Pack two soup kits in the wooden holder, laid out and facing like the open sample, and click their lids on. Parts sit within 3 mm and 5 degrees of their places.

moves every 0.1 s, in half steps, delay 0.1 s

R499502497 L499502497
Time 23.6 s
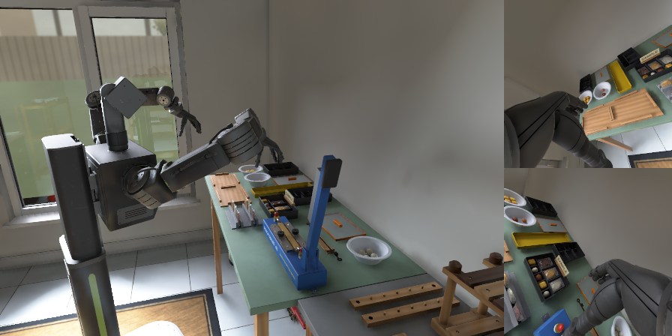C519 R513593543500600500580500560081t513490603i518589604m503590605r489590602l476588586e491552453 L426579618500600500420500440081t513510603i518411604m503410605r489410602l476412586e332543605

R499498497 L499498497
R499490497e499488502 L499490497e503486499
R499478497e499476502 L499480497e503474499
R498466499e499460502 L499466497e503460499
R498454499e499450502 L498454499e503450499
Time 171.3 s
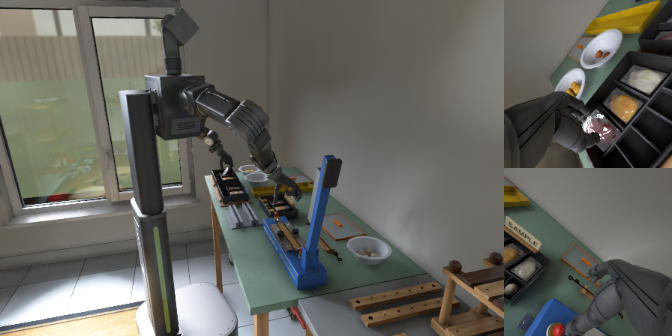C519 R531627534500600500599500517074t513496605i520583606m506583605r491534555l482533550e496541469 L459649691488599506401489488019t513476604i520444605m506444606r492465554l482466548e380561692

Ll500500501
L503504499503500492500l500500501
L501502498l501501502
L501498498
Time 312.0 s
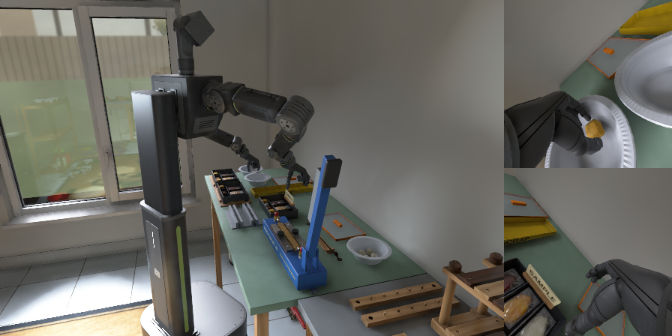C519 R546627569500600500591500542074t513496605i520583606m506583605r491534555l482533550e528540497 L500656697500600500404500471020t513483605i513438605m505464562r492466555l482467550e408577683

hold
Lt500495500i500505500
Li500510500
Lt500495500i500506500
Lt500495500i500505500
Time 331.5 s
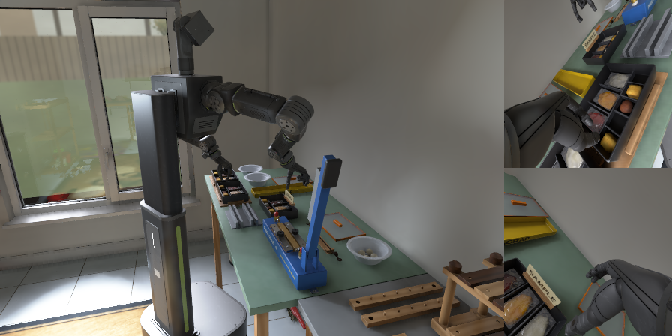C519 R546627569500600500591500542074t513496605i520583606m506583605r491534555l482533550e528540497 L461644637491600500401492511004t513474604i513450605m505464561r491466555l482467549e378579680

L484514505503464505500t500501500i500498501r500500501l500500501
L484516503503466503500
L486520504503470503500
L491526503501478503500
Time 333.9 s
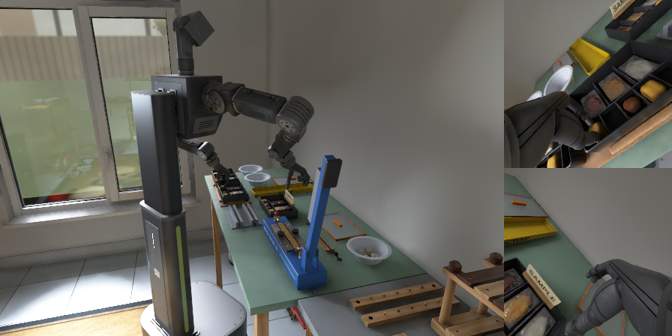C519 R546627569500600500591500542074t513496605i520583606m506583605r491534555l482533550e528540497 L459652638488599496405488470005t513473605i513448606m505464563r491466555l482467550e375588671

L497470501
L502456507
L508448513
L511452516
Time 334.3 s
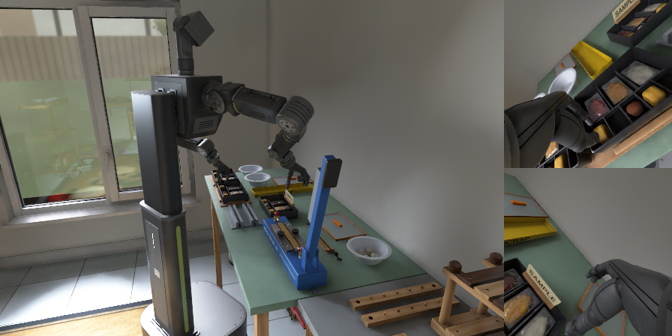C519 R546627569500600500591500542074t513496605i520583606m506583605r491534555l482533550e528540497 L459647638488599496405488470005t512474604i513448606m505464563r491466555l482467550e375587672

L511462516
L507478511
hold
hold
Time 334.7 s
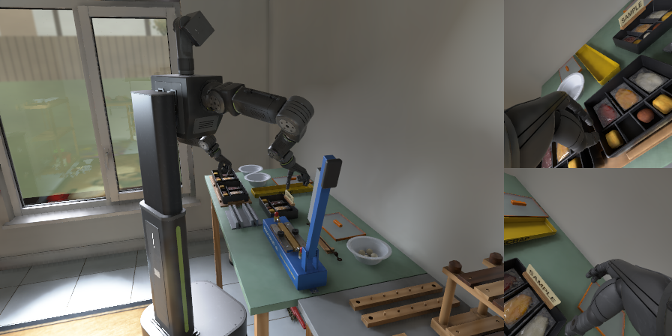C519 R546627569500600500591500542074t513496605i520583606m506583605r491534555l482533550e528540497 L462641641488599496405488470005t512474604i513448606m505464563r491466555l482467550e376585674

hold
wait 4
L506504496501500498500
L518506489501500496500
L535510478502500494500
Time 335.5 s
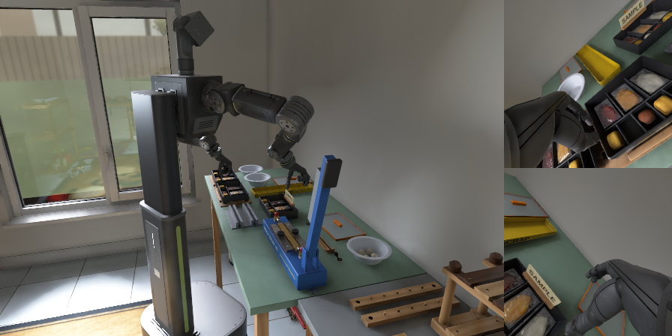C519 R546627569500600500591500542074t513496605i520583606m506583605r491534555l482533550e528540497 L462641641489599497405488470005t512474604i513448606m505464563r491466555l482467550e377585674

L548514470503500492500e571538477
L564518460503500491500e584544469
L575520453504500489500e593548461
L582520449504500487500e595548454
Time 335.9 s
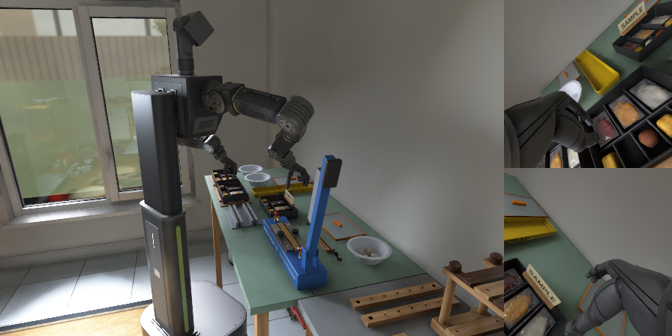C519 R546627569500600500591500542074t513496605i520583606m506583605r491534555l482533550e528540497 L471643636492600498405492470005t512474604i513448606m505464563r491466555l482467550e383589671

L580520451504498487500e594542451
L566524459504500489500
L549530468503500491500
L527534482
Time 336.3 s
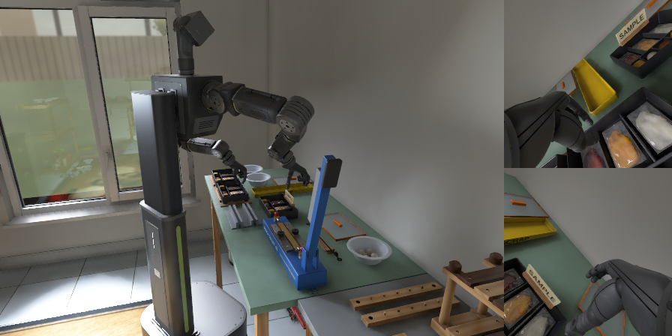C519 R546627569500600500591500542074t513496605i520583606m506583605r491534555l482533550e528540497 L484646628498600500405499470005t512474604i513448606m505464563r491466555l482467550e395596664

L511530491
L499522497
L492512499
L490506499
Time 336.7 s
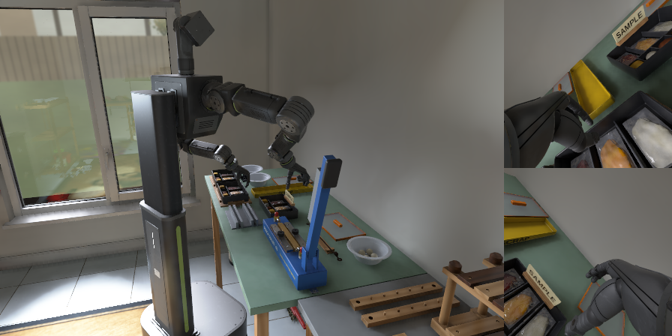C519 R546627569500600500591500542074t513496605i520583606m506583605r491534555l482533550e528540497 L487650627500600501405501470005t512474604i513448606m505464563r491466555l482467550e397598661

hold
hold
hold
L497500501
L499496502
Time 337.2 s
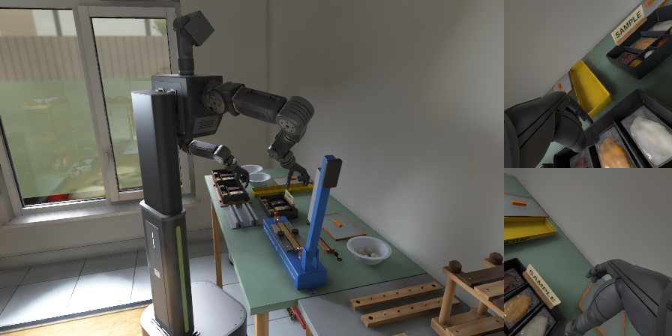C519 R546627569500600500591500542074t513496605i520583606m506583605r491534555l482533550e528540497 L486651626500600501405501470005t512474604i513448606m505464563r491466555l482467550e397598661

L499486502
L498474499
L486462497
L477454494
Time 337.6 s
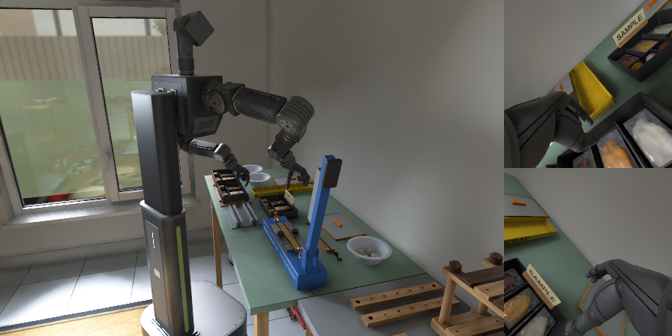C519 R546627569500600500591500542074t513496605i520583606m506583605r491534555l482533550e528540497 L486648627500600501405501470005t512474604i513448606m505464563r491466555l482467550e397598661

L477464494
L484478497
L492494499
hold
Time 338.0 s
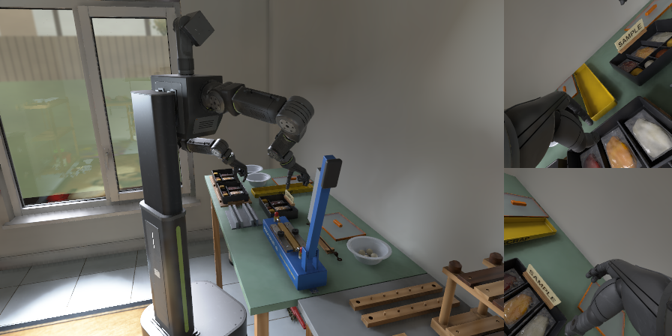C519 R546627569500600500591500542074t513496605i520583606m506583605r491534555l482533550e528540497 L483642626501600501405501470005t512474604i513448606m505464563r491466555l482467550e395597662

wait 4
Rt500499500i499500500m500499500
Rt500498500i498502500m499488499
Rt500496499i495504499m498465486
Rt500495499i494505499m499459470
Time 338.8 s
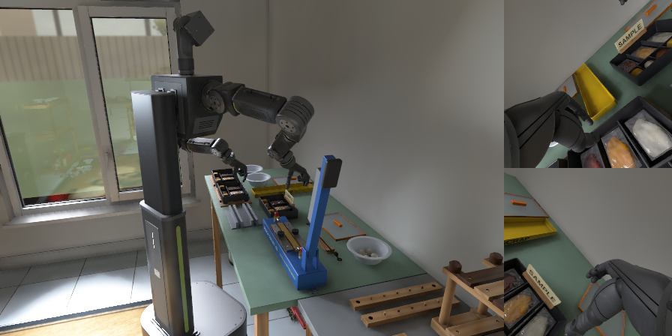C519 R546627569500600500591500542075t513495605i520584606m505580605r491534555l482533550e528540497 L484642626500600501405501470005t512474604i513448606m505464563r491466555l482467550e395597663

Ri495504499m501468461
Rt500497499i497502499m501486471
Rm501496485
hold
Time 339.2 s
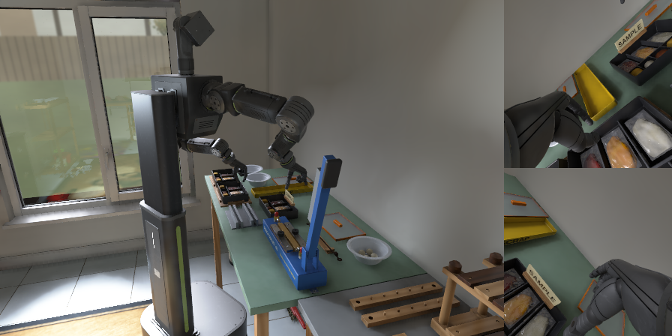C519 R546627569500600500591500542060t513490604i514589604m505537567r491534555l482533550e528540497 L484642626500600501405501470005t512474604i513448606m505464563r491466555l482467550e395597663

hold
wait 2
R504504487500504500500t500507501i500493501 L487498515500502500500
R513506473500508500500t500513501i500487501 L477494530500504500500
R527512450500514500500t500516501i500484501 L461488554500508500500e480466548
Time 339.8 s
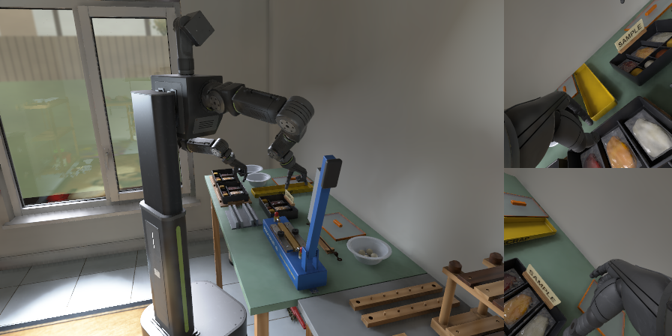C519 R546627569500600500591500542059t513491603i513587604m505537563r491534555l482533550e528540497 L483642626500600501405501470005t512474604i513448606m505464563r491466555l482467550e395597663

R539514433500520500500t500513500i500486500 L448482575498512499500
R551520411500526500500t500513500i500487500 L434476598498516499500
R559522398498532499500t500505500i500494500 L423474611500518500500
R564524389498534499500t500508500i500494500m500500499 L418470618500520500500
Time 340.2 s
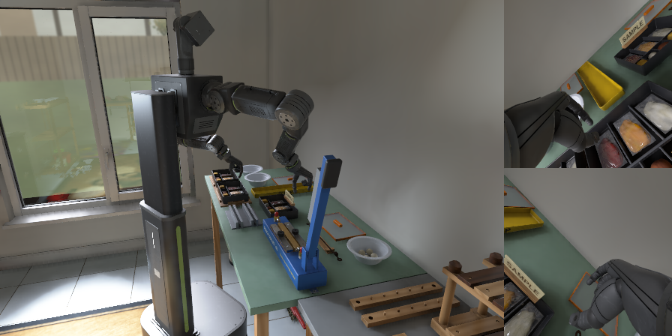C519 R552629559500600501594500533032t513508604i513569605m505537563r491534555l482533550e527535495 L476639636500600500403500476005t512474604i513448606m505464563r491466555l482467550e386590672

R566524383498536499500t499500500i500499500m500500499 L416470620500520500500
R565524380501536498500t500503500i500496500m499500500 L417470622500520500500
R563524380499538497500t500503500m500500501 L417470622500520500500
R559526379498538499500t500504500 L417470622500520500500
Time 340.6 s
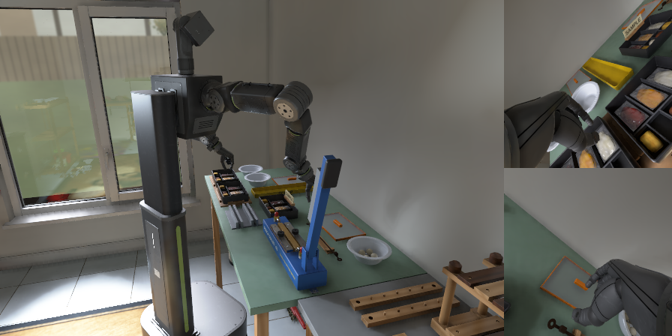C519 R563633541500600501599500514025t513513604i513564605m505537562r491534555l482533550e526529494 L464634656500600500401500487005t512474604i513448606m505464563r491466555l482467550e370572682

R558526378498538499500i500497500m501500500 L415470621500520500500
R556526375498538499500t501510498i501490498m500500498r500500498l501500499 L415472621500518500500
R554526377498540499500t500502500i500499500m500500499r501500500l501500500 L417470622498518499500
R550526375498540499500t500508499i500494499m500500499r500500499l500500499 L417470622498518499500
